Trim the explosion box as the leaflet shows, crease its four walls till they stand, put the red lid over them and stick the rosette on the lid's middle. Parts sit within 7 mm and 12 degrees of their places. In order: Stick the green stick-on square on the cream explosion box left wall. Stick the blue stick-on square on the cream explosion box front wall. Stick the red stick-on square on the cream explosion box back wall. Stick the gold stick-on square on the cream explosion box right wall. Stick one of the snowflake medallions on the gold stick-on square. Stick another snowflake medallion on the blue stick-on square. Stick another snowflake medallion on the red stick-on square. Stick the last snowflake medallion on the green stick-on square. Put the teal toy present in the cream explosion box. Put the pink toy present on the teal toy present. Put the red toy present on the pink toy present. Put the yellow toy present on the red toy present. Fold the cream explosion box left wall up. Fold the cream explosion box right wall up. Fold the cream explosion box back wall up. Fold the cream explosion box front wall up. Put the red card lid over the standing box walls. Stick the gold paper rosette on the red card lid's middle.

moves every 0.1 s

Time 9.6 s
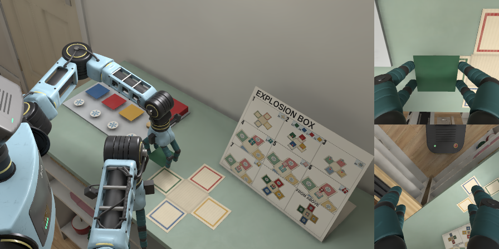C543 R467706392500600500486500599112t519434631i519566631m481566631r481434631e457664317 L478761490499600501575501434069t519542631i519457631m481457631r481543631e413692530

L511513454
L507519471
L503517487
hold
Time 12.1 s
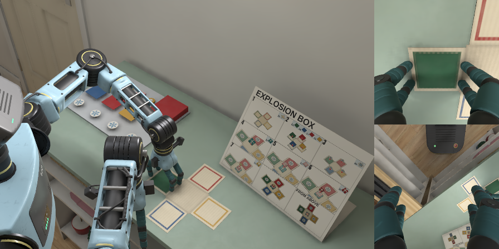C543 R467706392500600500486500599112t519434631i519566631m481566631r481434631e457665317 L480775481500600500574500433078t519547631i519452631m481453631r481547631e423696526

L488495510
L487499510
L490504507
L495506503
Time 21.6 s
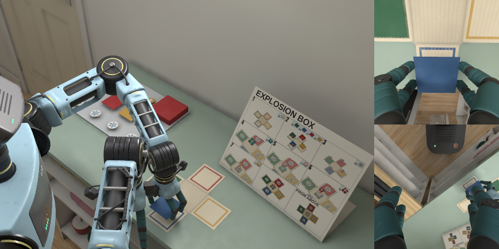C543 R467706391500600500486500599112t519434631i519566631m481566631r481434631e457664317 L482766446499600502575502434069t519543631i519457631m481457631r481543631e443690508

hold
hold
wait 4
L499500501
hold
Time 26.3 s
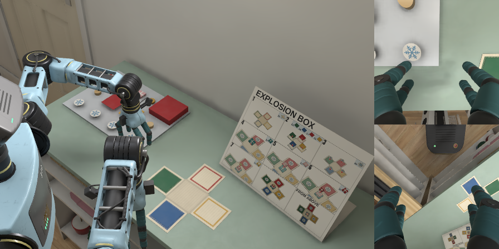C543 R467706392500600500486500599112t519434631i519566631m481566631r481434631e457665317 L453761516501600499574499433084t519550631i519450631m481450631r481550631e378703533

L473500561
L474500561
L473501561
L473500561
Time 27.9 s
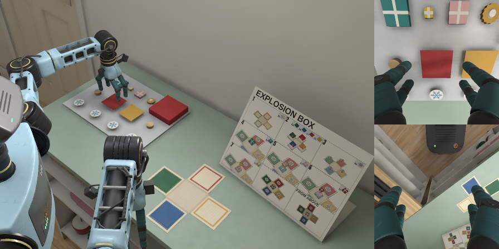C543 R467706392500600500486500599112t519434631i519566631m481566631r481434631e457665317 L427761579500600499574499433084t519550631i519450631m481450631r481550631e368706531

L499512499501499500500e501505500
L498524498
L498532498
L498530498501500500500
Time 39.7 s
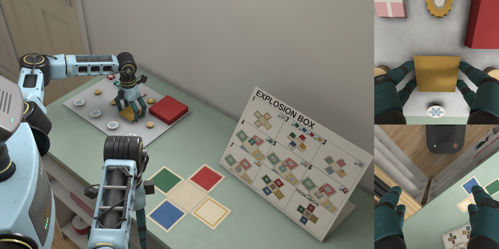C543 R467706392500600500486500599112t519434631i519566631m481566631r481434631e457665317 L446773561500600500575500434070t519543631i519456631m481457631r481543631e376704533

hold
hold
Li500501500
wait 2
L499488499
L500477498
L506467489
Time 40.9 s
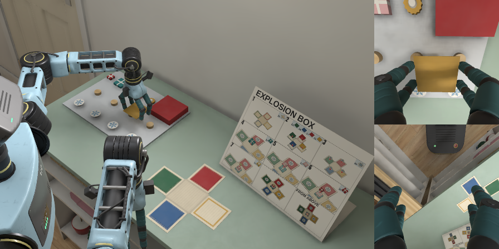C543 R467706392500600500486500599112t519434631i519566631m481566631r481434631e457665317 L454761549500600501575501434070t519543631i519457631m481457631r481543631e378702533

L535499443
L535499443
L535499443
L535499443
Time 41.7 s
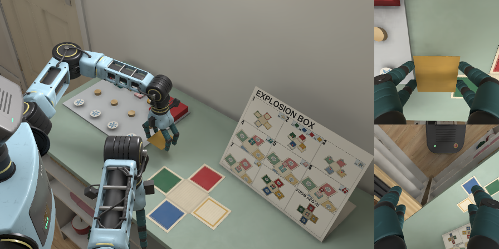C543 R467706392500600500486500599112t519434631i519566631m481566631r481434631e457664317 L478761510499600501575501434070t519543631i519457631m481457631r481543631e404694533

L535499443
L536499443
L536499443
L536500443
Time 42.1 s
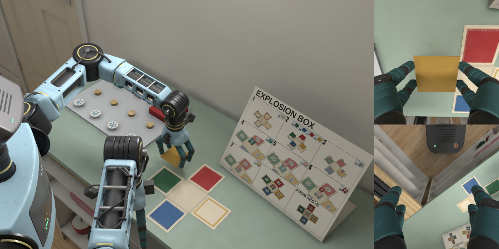C543 R467706392500600500486500599112t519434631i519566631m481566631r481434631e457664317 L490761490499600501575502434070t519543631i519457631m481457631r481543631e422691526

L535499443e549494466
L535500443
L536499443
L536499443
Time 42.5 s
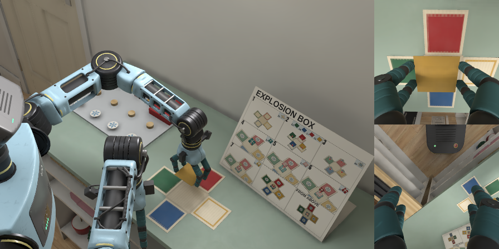C543 R467706391500600500486500599112t519434631i519566631m481566631r481434631e457664317 L503761471498600501575502434070t519543631i519457631m481457631r481543631e439689513

L535500443
L535501444
L532505448
L524512461
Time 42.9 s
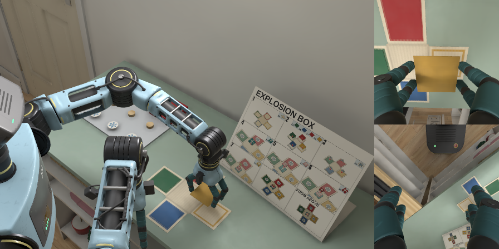C543 R467706391500600500486500599112t519434631i519566631m481566631r481434631e457664317 L514762452498600501575502434070t519543631i519457631m481457631r481543631e451692496

L514519477
L506517490500500498500
hold
hold
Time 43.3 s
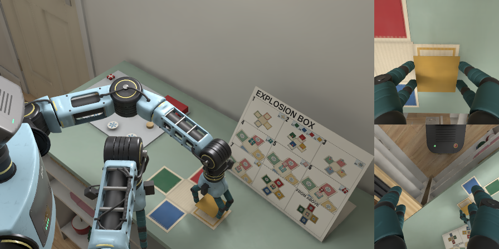C543 R467706391500600500486500599112t519434631i519566631m481566631r481434631e457664317 L517767448499600501575501434070t519543631i519457631m481457631r481543631e454695489

hold
hold
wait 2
L499500502
hold
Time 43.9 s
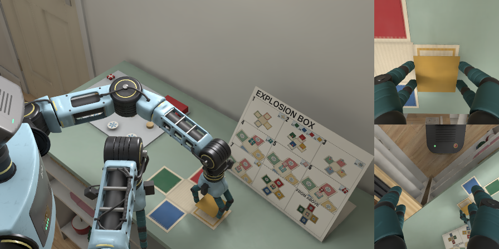C543 R467706391500600500486500599112t519434631i519566631m481566631r481434631e457665317 L517767448500600501575501434070t519543631i519457631m481457631r481543631e454695489

hold
hold
L498508500
L498516500499500500500
L498521500
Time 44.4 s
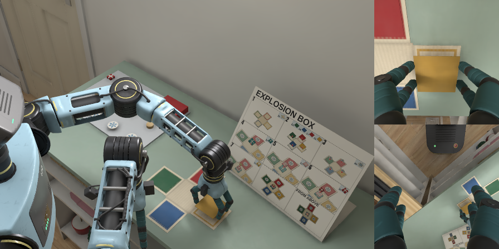C543 R467706391500600500486500599112t519434631i519566631m481566631r481434631e457665317 L517769448500600500575500434070t519543631i519457631m481457631r481543631e454696489

L499519501
L499513501t500499500i500501500m500501500r500499500
L499506500500500499500t500501500i500499500m500499500r500501500
Lt500504500i500496500m500496500r500504500
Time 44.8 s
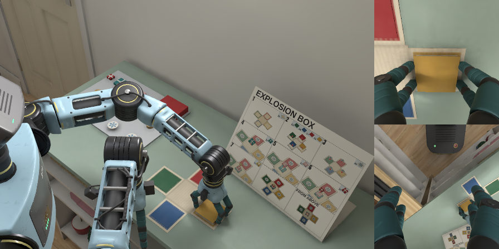C543 R467706391500600500486500599112t519434631i519566631m481566631r481434631e457664317 L517775448500600500575500434070t519543631i519456631m481457631r481543631e455699489

Lt500504500i500496500m500496500
Lt500504500
hold
Lt500501500r500501500
L498499501
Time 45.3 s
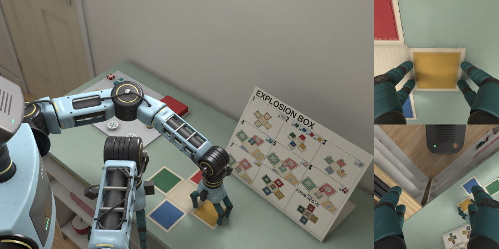C543 R467706391500600500486500599112t519434631i519566631m481566631r481434631e457665317 L517775448500600500575500434078t519548631i519453631m481453631r481547631e455699489

L492496505
L487494510
L487499511
L490504508
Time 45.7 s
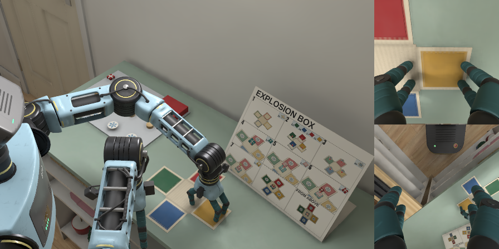C543 R467706391500600500486500599112t519434631i519566631m481566631r481434631e457665317 L514774451501600500575499434078t519548631i519453631m481453631r481547631e453698493

L495506504
hold
hold
L498487501
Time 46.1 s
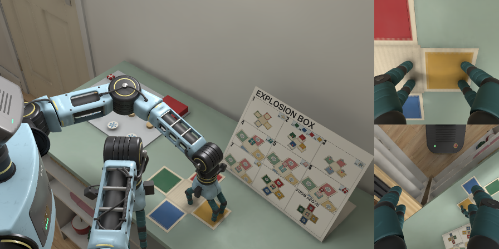C543 R467706391500600500486500599112t519434631i519566631m481566631r481434631e457665317 L513775452501600499575499434078t519548631i519453631m481453631r481547631e452698494

L496472503t500494500i500506500m500506500r500495500e497483504
L488460513t500488500i500512500m500512500r500489500
L477459525t500488500r500489500
L465470538t500488500i500512500m500512500r500489500
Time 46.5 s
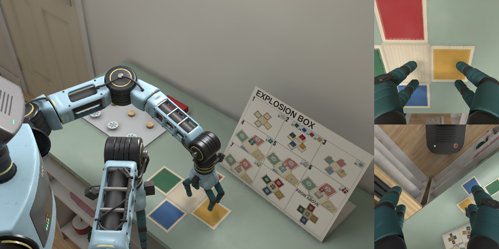C543 R467706391500600500486500599112t519434631i519566631m481566631r481434631e457665317 L510764455501600500575499434060t519538631i519461631m481462631r481539631e449691500

L458484547t500489500i500512500m500512500r500488500
L454495552t500498500i500503500m500503500r500497500
L453499554t500497499i500504499m500504499r500496499
L453500553t500499500i500502500m500502500
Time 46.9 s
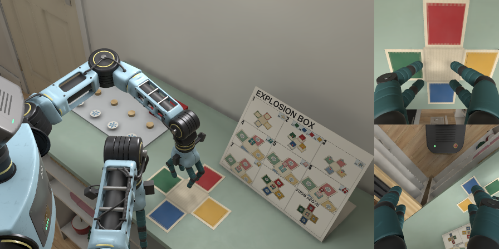C543 R467706392500600500486500599112t519434631i519566631m481566631r481434631e457665317 L495761472501600500575499434045t519531631i519469631m481469631r481532631e434689517

L453500553t500496499i500505499m500505499r500495499
L453500553t500497500i500503500m500503500r500496500
L452500553i500503500m500503500
L452500553i500501500m500501500
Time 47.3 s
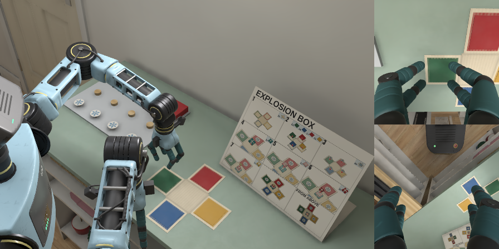C543 R467706392500600500486500599112t519434631i519566631m481566631r481434631e457665317 L480761491501600499575499434037t519527631i519473631m481473631r481527631e414692530

L453500552t500499500i500503500m500503500r500497500
L453500552t500500501i500500501m500500501r500499500
L453500553501501501500i500499500m500499500
L453500552i500499500m500499500r500501500
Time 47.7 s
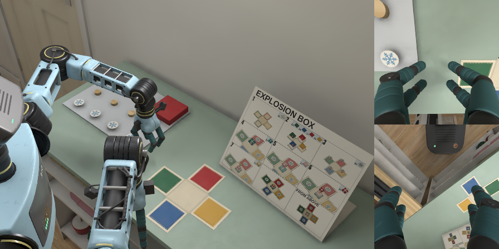C543 R467706392500600500486500599112t519434631i519566631m481566631r481434631e457665317 L464761509501600499575498434036t519527631i519474631m481474631r481526631e391699535

L455500550
L461500542
L469500533e469513492
L481500520e483508495
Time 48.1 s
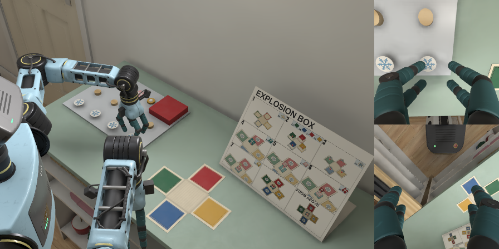C543 R467705392500600500486500599112t519434631i519566631m481566631r481434631e457665317 L451761525501600499574498433037t519527632i519474631m481474631r481527631e374704532

Le494504498
hold
L498499500500500501500
hold
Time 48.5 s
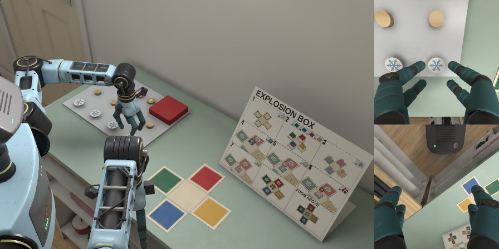C543 R467706392500600500486500599112t519434631i519566631m481566631r481434631e457665317 L449761527501600500574499433037t519527632i519474631m481474631r481527631e372705532

hold
L499512498
L498524497501500500500
L498531497
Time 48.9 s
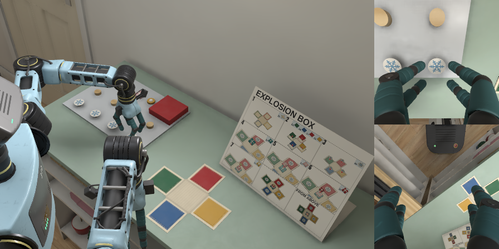C543 R467706392500600500486500599112t519434631i519566631m481566631r481434631e457665317 L449764527500600500574500433037t519527632i519474631m481474631r481527631e372705532

L498529498
L498519498
L499509499
L499502499
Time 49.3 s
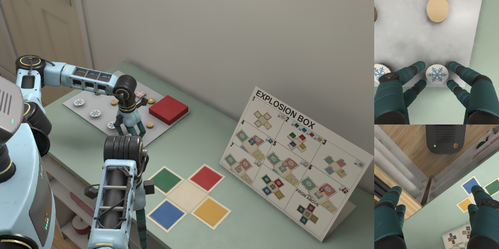C543 R467706392500600500486500599112t519434631i519566631m481566631r481434631e457665317 L448772527500600500574500433037t519527632i519474631m481474631r481527631e373705532

Lt500494499i500505500m500505500r500496500
hold
Lt500494499i500505500m500505500r500496500
Lt500496500i500505500m500505500r500496500
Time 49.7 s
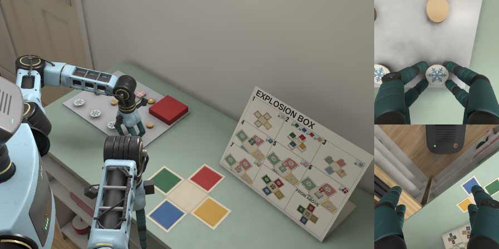C543 R467706392500600500486500599112t519434631i519566631m481566631r481434631e457665317 L448772527500600500574500433027t519521631i519478631m481478631r481523631e373705532

Lt500500501r500496500
Lt500499499i500503499m500503499r500498499
Lt500499499
Lt500496499i500503499m500503499r500498499
Lt500497500
hold
Lr500498500
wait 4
L499499498
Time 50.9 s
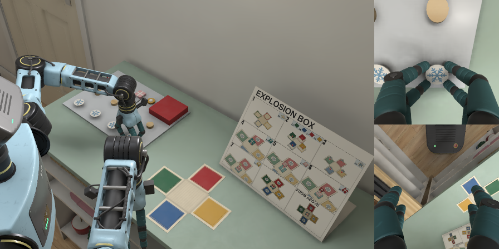C543 R467706392500600500486500599112t519434631i519566631m481566631r481434631e457665317 L448772527500600500574500433023t519520631i519481631m481482630r481520630e373705532

hold
hold
hold
hold
L500487499
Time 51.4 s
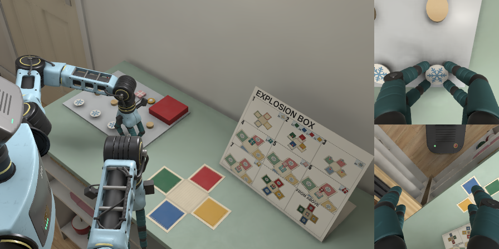C543 R467706392500600500486500599112t519434631i519566631m481566631r481434631e457665317 L448772527500600500574500433022t519520631i519481631m481482630r481520630e373705532

L501475497500499500500e500504499
L508467489500495500500
L516468480500489500500
L525478470500483501500
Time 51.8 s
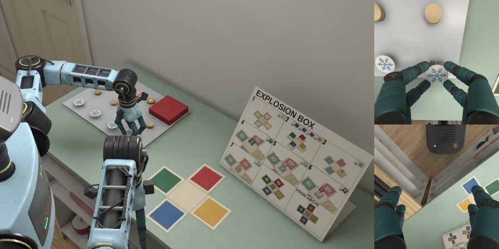C543 R467705392500600500486500599112t519434631i519566631m481566631r481434631e457664317 L451763524500600500578500437022t519520631i519481631m481482630r481520630e375705533

L532488463500479500500
L535496459500477500500
L536499458500476500500
L536500457499476500500
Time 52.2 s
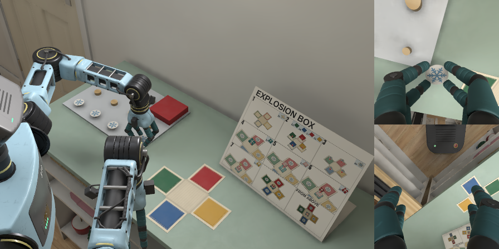C543 R467706392500600500486500599112t519434631i519566631m481566631r481434631e457664317 L462760511499600501591501459022t519520631i519481631m481482630r481520630e390698535

L536500457499476499500
L536499457499476499500
L536499457500476499500
L537499457500476499500e553484482
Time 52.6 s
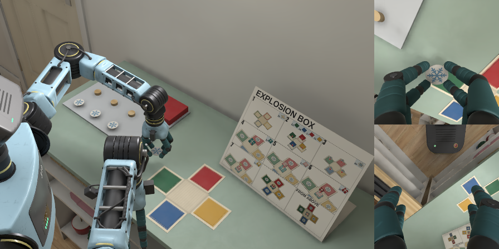C543 R467706392500600500486500599112t519434631i519566631m481566631r481434631e457664317 L475760496499600500599501487022t519520631i519481631m481482630r481520630e409693532

L536500457500476499500
L536499458500475499500
L536499458499475499500
L536499458499476498500
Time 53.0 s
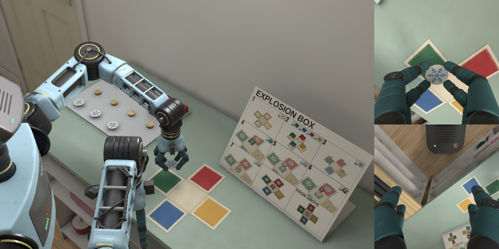C543 R467706392500600500486500599112t519434631i519566631m481566631r481434631e457665317 L487760482498600501599501516022t519520631i519481631m481482630r481520630e426688523

L537500458499476498500
L537500457500476499500
L537500457500476499500
L536499457500476499500
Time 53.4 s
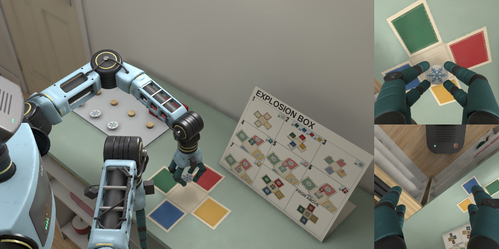C543 R467706392500600500486500599112t519434631i519566631m481566631r481434631e457664317 L500761467498600500590501544022t519520631i519481631m481482630r481520630e440688511

L536499458500476498500
L535501459500476498500
L534503461500477498500
L526512470499482499500
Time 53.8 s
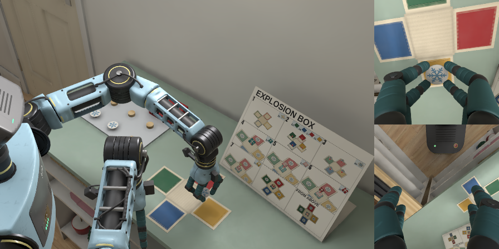C543 R467706391500600500486500599112t519434631i519566631m481566631r481434631e457664317 L512761453499600501574500567022t519520631i519481631m481482630r481520630e451690496

L516519481499488499500
L507518492
Le503504494
hold
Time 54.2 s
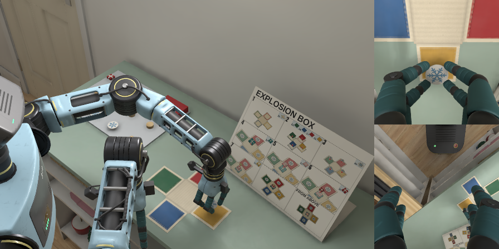C543 R467706391500600500486500599112t519434631i519566631m481566631r481434631e457664317 L516766448499600500567501575022t519520631i519481631m481482630r481520630e454694489

hold
hold
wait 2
L499499501
L499500502
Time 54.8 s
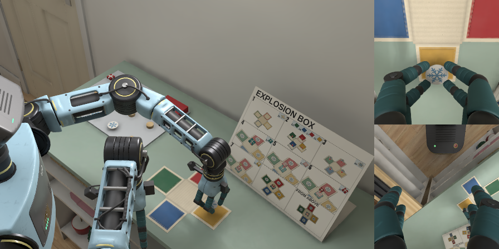C543 R467706391500600500486500599112t519434631i519566631m481566631r481434631e457664317 L517766448500600500567501575022t519520631i519481631m481482630r481520630e454693489

hold
L499500501
hold
L499499500
hold
L499504500
L499513500501502499500
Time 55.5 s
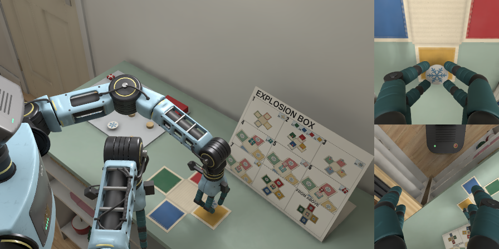C543 R467706391500600500486500599112t519434631i519566631m481566631r481434631e457664317 L517767448500600500567501575022t519520631i519481631m481482630r481520630e454693489

L499519499
L499521499
L499517500500501500500t500499500i500501500m500501500r500499500
L499509500t500499500i500501500m500501500r500501500
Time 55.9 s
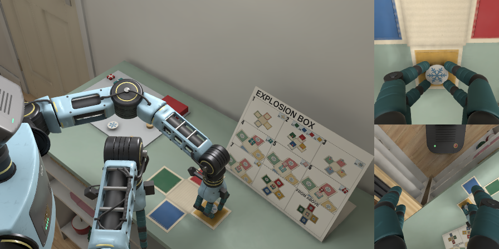C543 R467706391500600500486500599112t519434631i519566631m481566631r481434631e457664317 L517774448500600501568500573023t519520631i519481631m481482630r481520630e455697488

Lt500502500i500498500m500498500r500502500
Lt500504500i500496500m500496500r500504500
hold
Lt500503500m500497500r500501500
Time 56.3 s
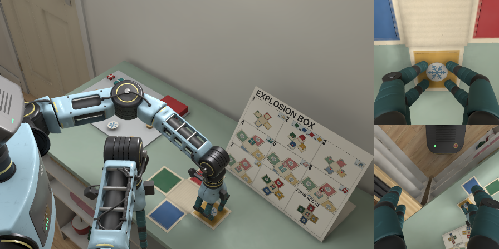C543 R467706391500600500486500599112t519434631i519566631m481566631r481434631e457664317 L517774448500600500568500573029t519523631i519478631m481479631r481523631e455697488

Li500498500m500498500r500501500
Lm500498500
L498498497
L498495491
L498494485
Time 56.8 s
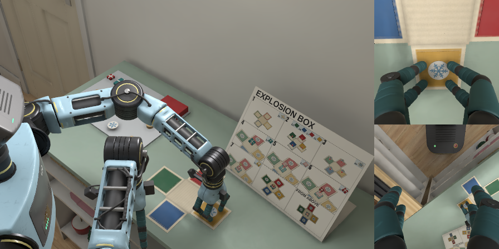C543 R467706391500600500486500599112t519434631i519566631m481566631r481434631e457664317 L517774446500600500568500573032t519525631i519476631m481476631r481524631e455697487

L498496480
L498501481
L498506487
L498507494
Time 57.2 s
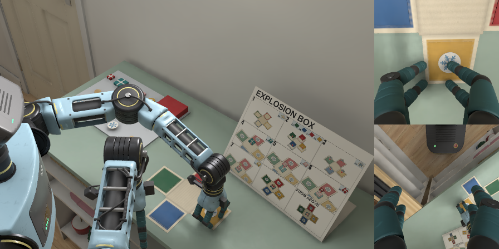C543 R467706391500600500486500599112t519434631i519566631m481566631r481434631e457664317 L516774440500600501568500573032t519525631i519476631m481476631r481524631e456697483

hold
hold
hold
hold
L498488501
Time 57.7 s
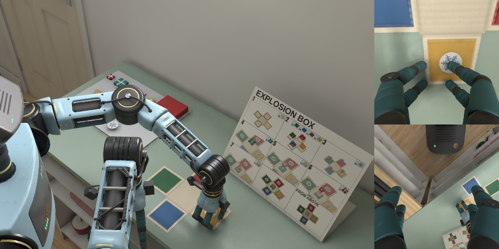C543 R467706391500600500486500599112t519434631i519566631m481566631r481434631e457664317 L516775440500600501568499573033t519525631i519476631m481476631r481524631e456698483

L496473504499501500500t500502500i500498500m500498500r500503500
L488461515499506500500
L476460527500512500500i500498500
L465471540500517500500
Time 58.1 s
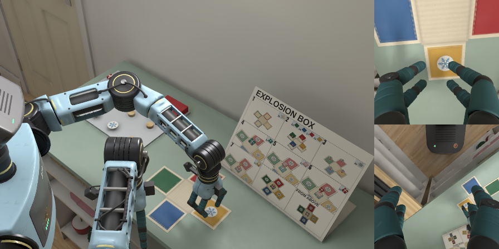C543 R467706391500600500486500599112t519434631i519566631m481566631r481434631e457664317 L512763446501600500574499567036t519527631i519474631m481474631r481526631e454691490

L458485548500520500500m500499500
L455495552500522501500e463491554
L454499553500523502500e459493550
L454499553500524502500e455498547
